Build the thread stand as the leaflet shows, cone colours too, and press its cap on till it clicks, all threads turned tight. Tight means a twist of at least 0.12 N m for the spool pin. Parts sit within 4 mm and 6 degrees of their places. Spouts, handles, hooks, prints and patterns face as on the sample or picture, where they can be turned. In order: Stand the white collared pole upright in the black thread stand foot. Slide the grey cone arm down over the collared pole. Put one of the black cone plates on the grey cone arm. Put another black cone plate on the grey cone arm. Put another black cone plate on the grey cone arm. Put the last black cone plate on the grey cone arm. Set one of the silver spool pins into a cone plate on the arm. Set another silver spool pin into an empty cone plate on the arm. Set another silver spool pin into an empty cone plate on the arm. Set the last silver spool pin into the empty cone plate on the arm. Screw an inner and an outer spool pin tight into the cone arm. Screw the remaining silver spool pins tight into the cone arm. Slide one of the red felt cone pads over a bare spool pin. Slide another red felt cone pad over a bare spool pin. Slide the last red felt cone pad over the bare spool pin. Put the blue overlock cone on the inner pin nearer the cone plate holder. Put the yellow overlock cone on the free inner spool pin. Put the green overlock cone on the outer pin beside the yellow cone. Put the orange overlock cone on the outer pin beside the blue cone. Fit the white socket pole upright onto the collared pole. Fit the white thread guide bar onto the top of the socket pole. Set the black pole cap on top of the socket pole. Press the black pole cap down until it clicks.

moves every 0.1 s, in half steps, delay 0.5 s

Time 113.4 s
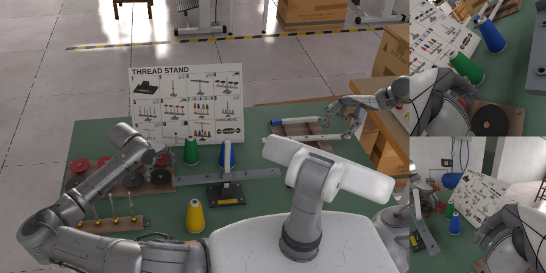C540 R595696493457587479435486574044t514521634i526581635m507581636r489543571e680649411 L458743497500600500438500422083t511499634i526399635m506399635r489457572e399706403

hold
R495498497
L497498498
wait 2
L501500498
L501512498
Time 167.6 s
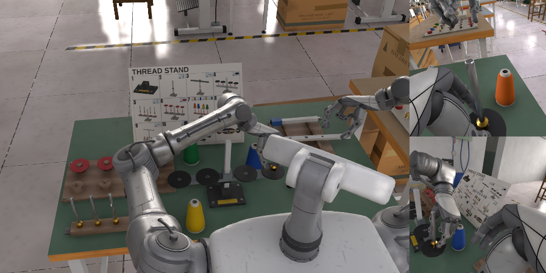C540 R595696492457588478434486574044t514521634i526581635m507581636r489543571e680649411 L550726487513590459405499469016t515473635i516427636m507453577r489455568e449692449

L400472506499506502500
L387484496500506500500
L381492490500508500500e430494469
L382498486499508502500e432494465
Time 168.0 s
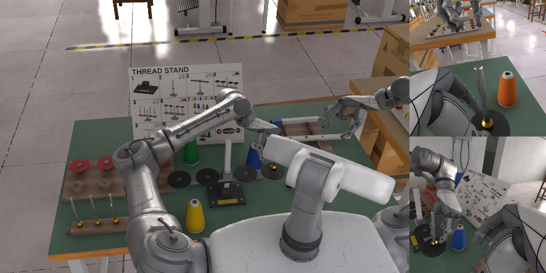C540 R595696492457587478434486574044t514521634i526581635m507581636r489543571e680649411 L547721490513590459405499469016t515473635i516426636m507454579r489457571e448689449

L384504482499506502500e434500462
L383508480499506502500e436502458
L381510476500506500500e439502458
L382512474
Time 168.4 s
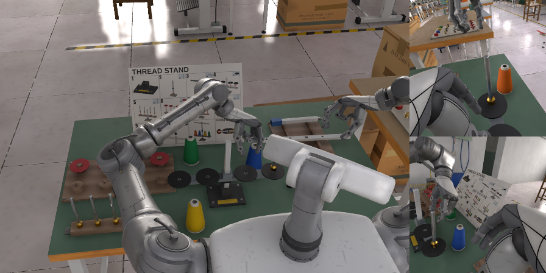C540 R595696492457587478434486574044t514521634i526581635m507581636r489543571e680649411 L525716491511591459404499473017t515473635i516426636m507453580r489457571e434687444

L381516471498504499500
L382518470
L384520466500504500500
L387520463500504500500e453498447
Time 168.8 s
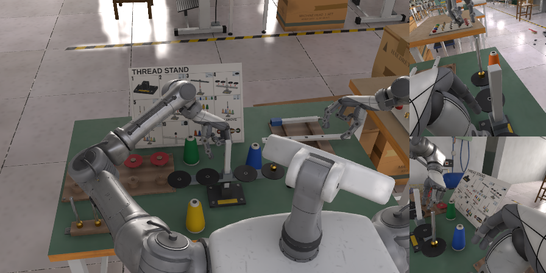C540 R595696492457587478435486574044t514521634i526581635m507581636r489543571e680649411 L500717488509591459403499477017t515473635i516426636m507453580r489457571e419687434

L389524459498504499500e455496444
L390524458498504499500
L394528455500506500500
L394532451500508500500
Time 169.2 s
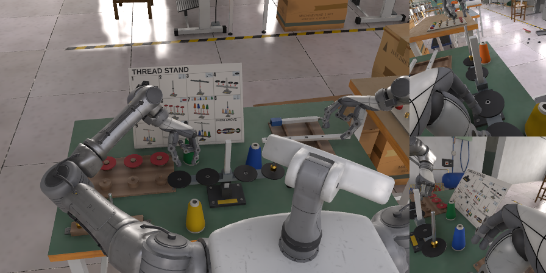C540 R595696492457587478435486574044t514521634i526581635m507581636r489543571e680649411 L475720482509591459402500479017t515473635i516426636m507453580r489457571e406688421

L401534448498508499500
L410538444498506499500
L429544447500506500500
L452546452e484504462
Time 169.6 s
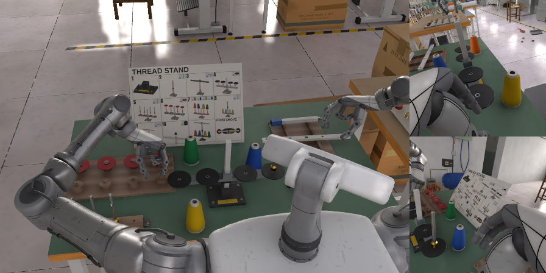C540 R595696492457587478434486574044t514521634i526581635m507581636r489543571e680649411 L452725473509591459402501482017t515473635i516426636m507453580r489457571e396687408

L476542462e490504475
L495534471
L503520483500502500500
L501508494
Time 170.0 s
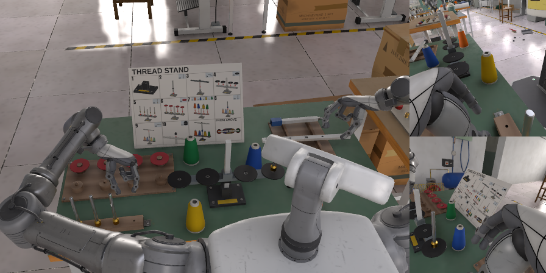C540 R595696492457588478434486574044t514521634i526581635m507581636r489543571e680649411 L431733462508591459401503487017t515473635i516426636m507453580r489457571e390688396

L501500498
hold
L501498498
hold
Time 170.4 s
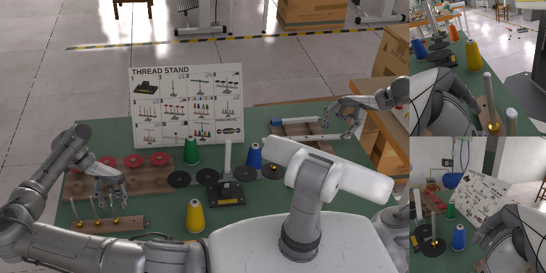C540 R595696492457588478434486574044t514521634i526581635m507581636r489543571e680649411 L427742455507591458401502488017t515473635i516426636m507453580r489457571e388689391

hold
hold
L501498498
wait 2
L504512490t500498500i500502500
L506524483
L505524480
L503518483
hold
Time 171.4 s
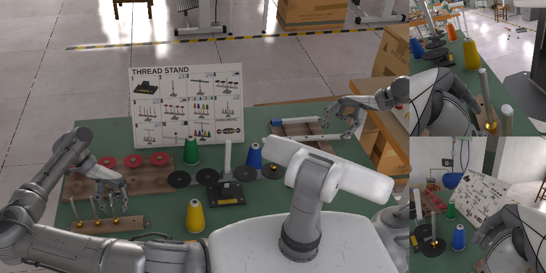C540 R595696492457588478434486574044t514521634i526581635m507581636r489543571e680649411 L427742455507591458401503489017t515473635i516426636m507453580r489457571e388689391

hold
L501500498
hold
Lt500498500i500503500
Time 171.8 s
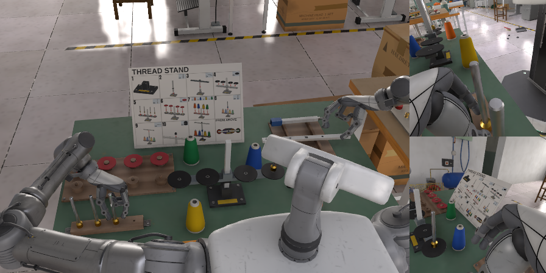C540 R595696492457588478434486574044t514521634i526581635m507581636r489543571e680649411 L428747452507591458401502489014t515471635i516428636m507453580r489457571e388691388

Lt501495500i500506500
Lt501494500i500506500
Lt501494500i501507500
Lt500499500i501506500
Lt500497499i500503499
Lt501492498i501506498m500500499r500500499
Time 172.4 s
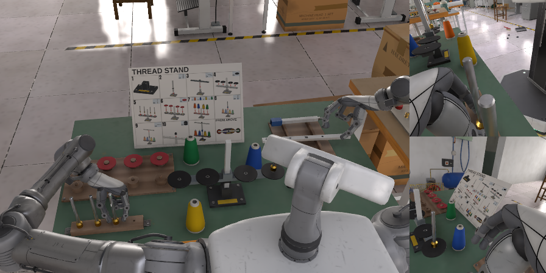C540 R595696492457588478434486574044t514521634i526581635m507581636r489543571e680649411 L428748452507591458401502489013t515470635i516429636m507453580r489457571e388691388

Lt501487496i501510496m500500496r500500497
L501498498t501489497i501508497
L501486498t501491498i501507498m500500497r500500497
L501468498t501494499i501505499m500500497r500500497
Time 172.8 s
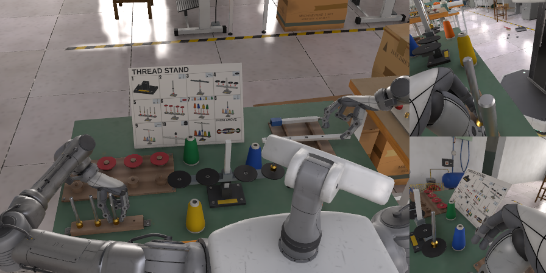C540 R595696492457588478434486574044t514521634i526581635m507581636r489543571e680649411 L428747452507591458401502489007t515468635i517435637m507453580r489457571e388691388

L509448501m500500497r500500497
L524434508499500502500i501506498m500500497r500499498
L553430521498504503500r500499498
L581432533497506505500t501493498i501507498r500499499
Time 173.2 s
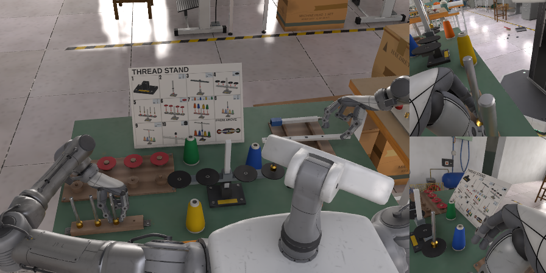C540 R595696492457588478434486574044t514521634i526581635m507581636r489543571e680649411 L428747452507591458401502489006t516466634i517436636m507453576r489457568e388691388

L599440542496506507500t501491498i501507498m500500499r500499499e533494577
L604450545497506505500t501490497i501508497m500500498r500499498e542496587
L603460550498504503500t501490497i501510497m500500497
L604468552501502503500t501489497i502511497r500499498
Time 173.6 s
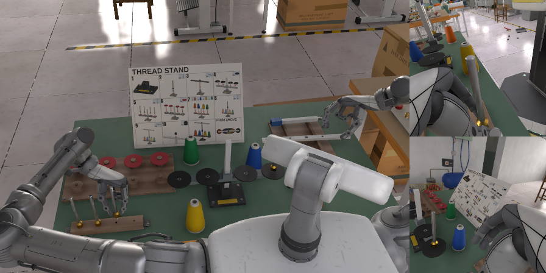C540 R595696492457588478434486574044t514521634i526581635m507581636r489543571e680649411 L432736453506591458401501489006t516466635i517435636m507452573r489456565e388686391

L600474555501500503500t501488496i502512496m500499498r500499498
L596476554t501488497m500499498
L595480556t501488497
L599482561504496498500t501488496e574496574
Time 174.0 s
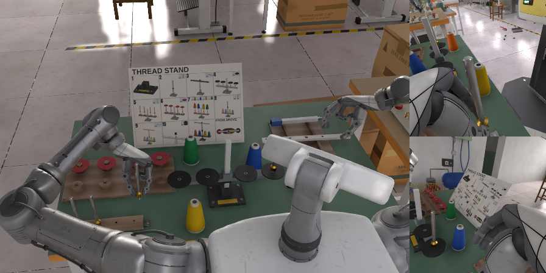C540 R595696492457588478434486574044t514521634i526581635m507581636r489543571e680649411 L452724463500590455400497494006t516466634i517435636m507452571r489455563e396686409

L601484560504494498500e577494569
L604486557503494495500e580496564
L607488547504494493500
L610490535506492494500
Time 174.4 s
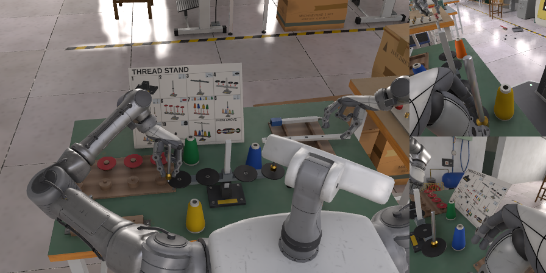C540 R595696492457588478434486574044t514521634i526581635m507581636r489543571e680649411 L474719475498589455400495495006t516466634i517436635m507451568r489454561e410686426

L611492510506492494500
L605496485504492493500
L588506468504494493500
L566518461504496493500e508524498
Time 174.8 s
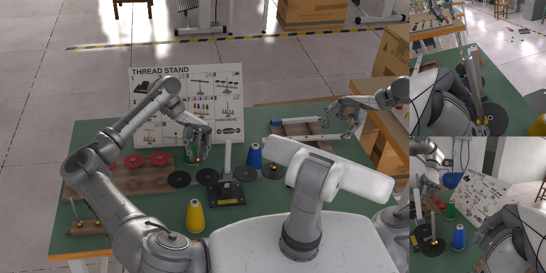C540 R595696492457588478434486574044t514521634i526581635m507581636r489543571e680649411 L497716488501590455400497492006t516466634i517436635m507451568r489454561e427685440

L538530469e502522497
L515534483
L503526492
hold
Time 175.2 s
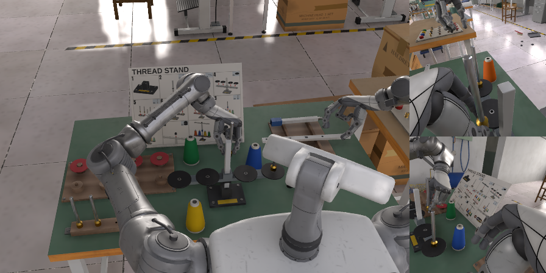C540 R595696492457588478434486574044t514521634i526581635m507581636r489543571e680649411 L521714489506590458401500487006t516466634i517436635m507451568r489454561e437687445

L498500496
hold
hold
L498498499
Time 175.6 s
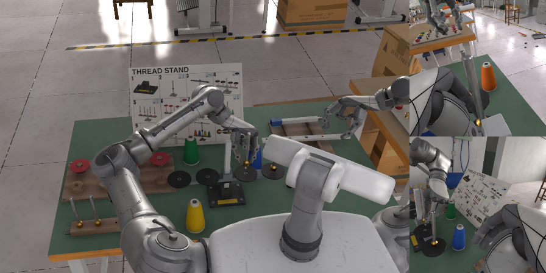C540 R595696492457588478434486574044t514521634i526581635m507581636r489543571e680649411 L529721484508591459401502486006t516466634i517436635m507451568r489454561e437691444

hold
hold
hold
L497498498
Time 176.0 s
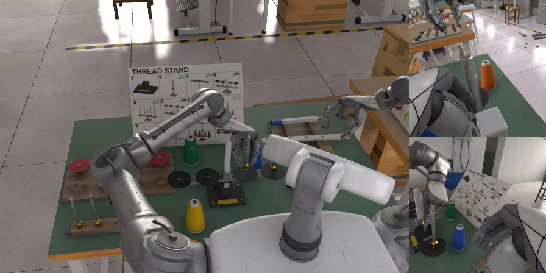C540 R595696492457588478434486574044t514521634i526581635m507581636r489543571e680649411 L529722484508591459401503486006t516466634i517436635m507451568r489454561e437692444

hold
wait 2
L499500497497500501500
L501504498498500503500
L501508498498500503500
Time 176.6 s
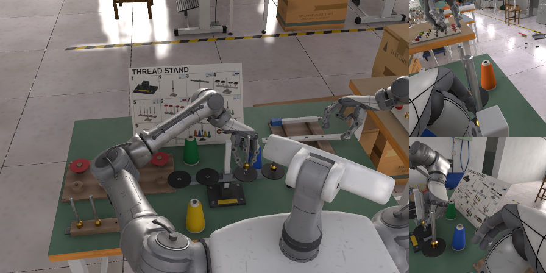C540 R595696492457588478434486574044t514521634i526581635m507581636r489543571e680649411 L528722484508591459401503486006t516466634i517436635m507451568r489454561e436692444

L499510497
L499512497
L498510499
L498510499
L498508496
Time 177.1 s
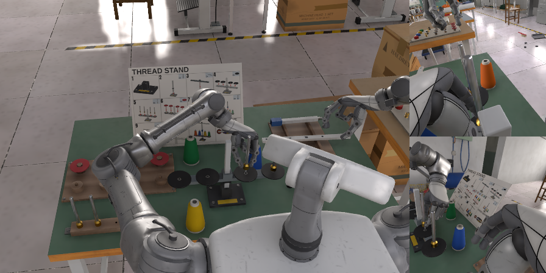C540 R595696492457588478434486574044t514521634i526581635m507581636r489543571e680649411 L529723484507590458401501485006t516466634i517436635m507451568r489454561e438692444

L498504496
hold
hold
L498500499t501491498i501509497
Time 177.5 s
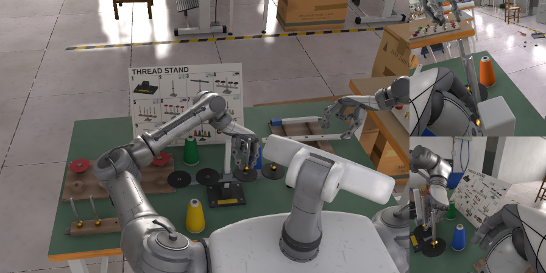C540 R595696492457588478434486574044t514521634i526581635m507581636r489543571e680649411 L529725484507590457401501486006t516466634i517436635m507451568r489454561e438693444

Lt500497499i500503499
Lt500501500i500499500
hold
Lt500501500
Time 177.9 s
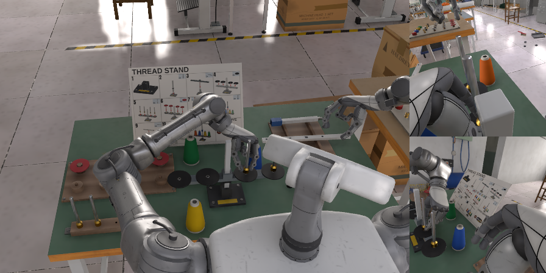C540 R595696492457588478434486574044t514521634i526581635m507581636r489543571e680649411 L529726484507590457401501486006t516466634i517436635m507451568r489454561e438694444

Lt500501500i500499500
Lt500503500i500497500
Lt499506500i499492500m500501503r500501503
Lt499505500i499494500m500502505r500502506
Lt500502500m499501508r500503507
Lr500501506
Lm500499504r500501504
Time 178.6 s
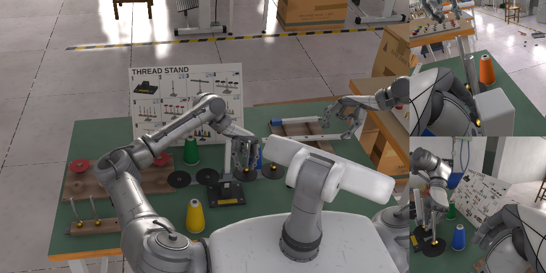C540 R595696492457588478434486574044t514521634i526581635m507581636r489543571e680649411 L529727484507590457401501485009t516468634i517433636m507451568r489454561e438694444

L498494499m500500502r500500503
L493476512m500500502
L484456526m500500502
L458450526m500500502
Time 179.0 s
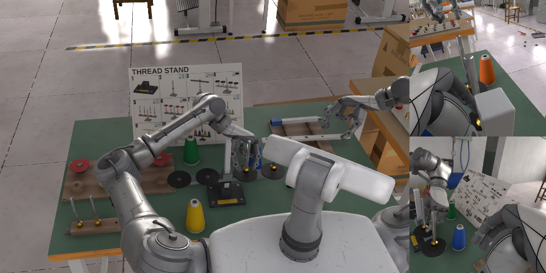C540 R595696492457588478434486574044t514521634i526581635m507581636r489543571e680649411 L529727484507590457401501485017t515473634i516426636m507453575r489456567e438694444

L429456520m500500502
L403472506500498500500
L387488493e433490463
L381502480500500500500
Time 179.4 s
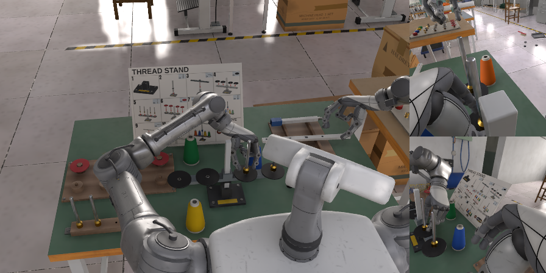C540 R595696492457588478434486574044t514521634i526581635m507581636r489543571e680649411 L528723486507590457401501485017t515472634i516426636m507453578r489457571e439691445

L382508474
L381514469500502500500
L381516464
L380518461500502500500e436498439
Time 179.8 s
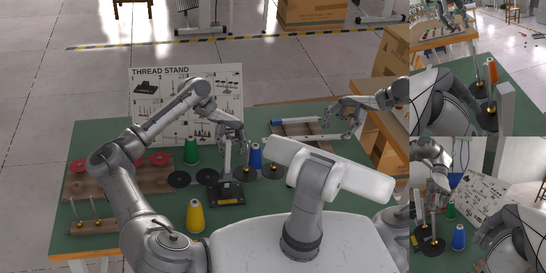C540 R595696492457587478434486574044t514521634i526581635m507581636r489543571e680649411 L511716489507590458401501484016t515472634i516426636m507453579r489457571e428687440

L383518458498504499500
L385518457
L389520459500504500500
L387522458
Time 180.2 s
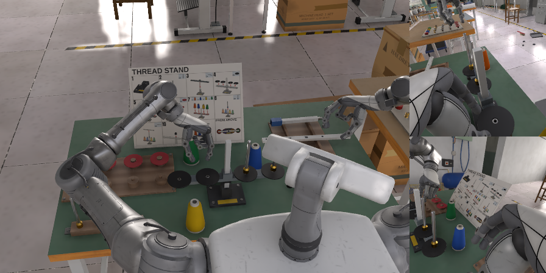C540 R595696492457587478435486574044t514521634i526581635m507581636r489543571e680649411 L486718484508591458401502485016t515472634i516426636m507453580r489457571e412689428

L385524457
L385528457e468490450
L387528458499502502500
L389532459
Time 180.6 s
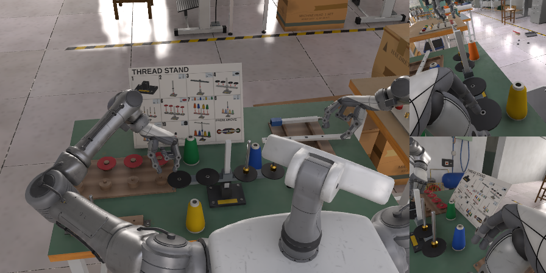C540 R595696492457587478434486574044t514521634i526581635m507581636r489543571e680649411 L461722475508591458401503486016t515472634i516426636m507453580r489457571e400688414

L398536460500502500500
L418542458
L441546459
L468542464
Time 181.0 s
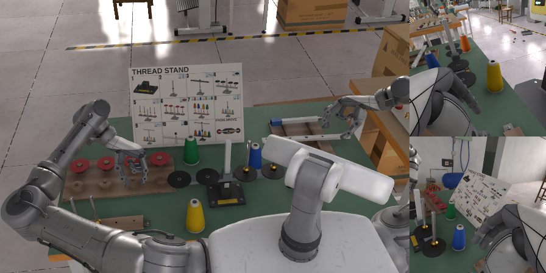C540 R595696492457588478434486574044t514521634i526581635m507581636r489543571e680649411 L436728467508591459401503487016t515472634i516426636m507453580r489457571e392686401

L491534473
L501520484
L503508492
hold
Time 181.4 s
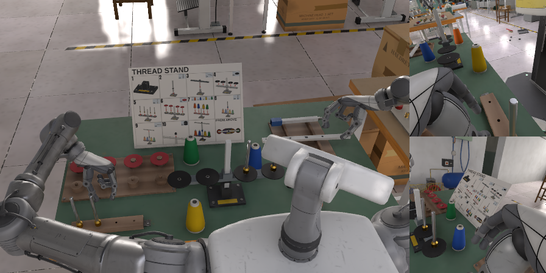C540 R595696492457588478434486574044t514521634i526581635m507581636r489543571e680649411 L416736458508591459401503488016t515472634i516426636m507453580r489457571e388687392

hold
hold
hold
hold
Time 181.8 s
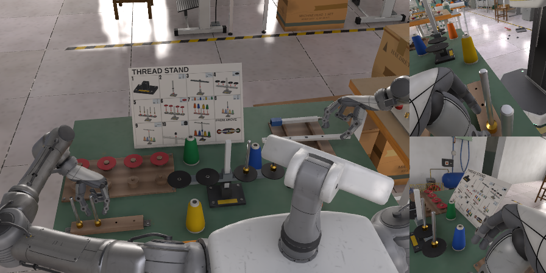C540 R595696492457588478434486574044t514521634i526581635m507581636r489543571e680649411 L413743453507591459401503488016t515472634i516426636m507453580r489457571e388689389

L503498499
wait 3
L502510489i500502499
L504522482t500495499i501507498r500500499
L504524482t500499500i500502500r500500501
